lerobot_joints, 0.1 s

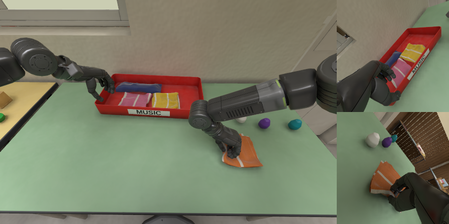R joints 112 23 -129 106 95 -99 163, 400 -224 16, -20 -11 -97, 0 -99 11, 0, tips 16 42 122, 21 57 124, 4 58 124, -12 54 122, -28 56 109. L joints 120 60 -109 103 95 -49 16, 546 240 176, 2 -8 -100, -88 47 -5, 35, tips 15 -22 124, 21 -72 125, 4 -72 125, -13 -73 122, -27 -75 109. Torso joints 210. Base. Head 0 40. Camera 139 1 516, 68 0 -73, 0 -100 0
{"right_j1.pos": 111.8, "right_j2.pos": 23.0, "right_j3.pos": -129.0, "right_j4.pos": 106.0, "right_j5.pos": 95.2, "right_j6.pos": -99.5, "right_j7.pos": 163.2, "right_grip.pos": 0, "right_thumb_x.pos": 15.6, "right_thumb_y.pos": 42.4, "right_thumb_z.pos": 122.0, "right_index_x.pos": 21.1, "right_index_y.pos": 57.2, "right_index_z.pos": 124.5, "right_middle_x.pos": 4.2, "right_middle_y.pos": 57.9, "right_middle_z.pos": 124.2, "right_ring_x.pos": -12.0, "right_ring_y.pos": 54.2, "right_ring_z.pos": 121.7, "right_little_x.pos": -28.1, "right_little_y.pos": 56.0, "right_little_z.pos": 109.3, "left_j1.pos": 120.2, "left_j2.pos": 60.2, "left_j3.pos": -109.3, "left_j4.pos": 102.5, "left_j5.pos": 94.8, "left_j6.pos": -48.8, "left_j7.pos": 15.6, "left_grip.pos": 37, "left_thumb_x.pos": 14.6, "left_thumb_y.pos": -21.6, "left_thumb_z.pos": 124.2, "left_index_x.pos": 21.0, "left_index_y.pos": -71.8, "left_index_z.pos": 125.2, "left_middle_x.pos": 3.7, "left_middle_y.pos": -72.2, "left_middle_z.pos": 125.5, "left_ring_x.pos": -12.8, "left_ring_y.pos": -72.7, "left_ring_z.pos": 121.6, "left_little_x.pos": -27.3, "left_little_y.pos": -74.6, "left_little_z.pos": 109.4, "t1.pos": 209.6, "forward.pos": 0.0, "left.pos": 0.0, "turn_left.pos": 0.0, "pan.pos": 0.0, "tilt.pos": 40.0}

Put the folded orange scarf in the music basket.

{"right_j1.pos": 111.8, "right_j2.pos": 22.9, "right_j3.pos": -128.9, "right_j4.pos": 105.9, "right_j5.pos": 95.3, "right_j6.pos": -99.6, "right_j7.pos": 163.1, "right_grip.pos": 0, "right_thumb_x.pos": 15.6, "right_thumb_y.pos": 41.4, "right_thumb_z.pos": 123.0, "right_index_x.pos": 21.1, "right_index_y.pos": 56.2, "right_index_z.pos": 124.5, "right_middle_x.pos": 4.2, "right_middle_y.pos": 57.9, "right_middle_z.pos": 125.2, "right_ring_x.pos": -12.0, "right_ring_y.pos": 55.0, "right_ring_z.pos": 121.7, "right_little_x.pos": -28.0, "right_little_y.pos": 55.9, "right_little_z.pos": 109.3, "left_j1.pos": 120.2, "left_j2.pos": 60.2, "left_j3.pos": -109.3, "left_j4.pos": 102.5, "left_j5.pos": 94.8, "left_j6.pos": -48.8, "left_j7.pos": 15.6, "left_grip.pos": 37, "left_thumb_x.pos": 14.8, "left_thumb_y.pos": -21.4, "left_thumb_z.pos": 124.2, "left_index_x.pos": 20.9, "left_index_y.pos": -72.0, "left_index_z.pos": 125.0, "left_middle_x.pos": 3.7, "left_middle_y.pos": -72.3, "left_middle_z.pos": 125.5, "left_ring_x.pos": -12.8, "left_ring_y.pos": -72.8, "left_ring_z.pos": 121.5, "left_little_x.pos": -27.3, "left_little_y.pos": -74.7, "left_little_z.pos": 109.4, "t1.pos": 209.6, "forward.pos": 0.0, "left.pos": 0.0, "turn_left.pos": 0.0, "pan.pos": 0.1, "tilt.pos": 40.0}
